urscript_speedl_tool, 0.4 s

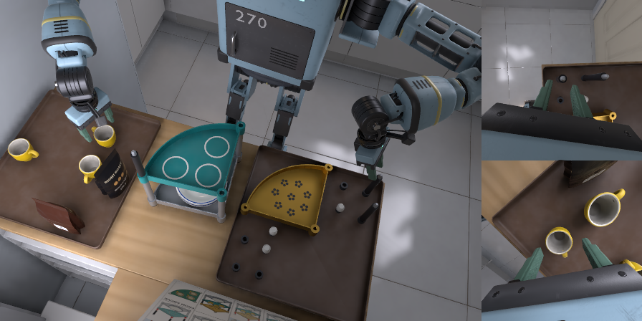R -367 960 614, 0 100 0, -61 1 -80, 76. L 417 916 474, 36 91 -22, -53 0 -85, 36. Base. Camera 1931, 4 88 47, 100 -5 0

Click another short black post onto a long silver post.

speedl(in_tool([0.000, 0.000, 0.000, 0.00, 0.00, 0.00]), a=5) # right
rq_move(78) # right
speedl(in_tool([0.000, -0.001, 0.012, 0.00, 0.00, 0.00]), a=5) # left
rq_move(172) # left
set_base([0.000, 0.000, 0.000])
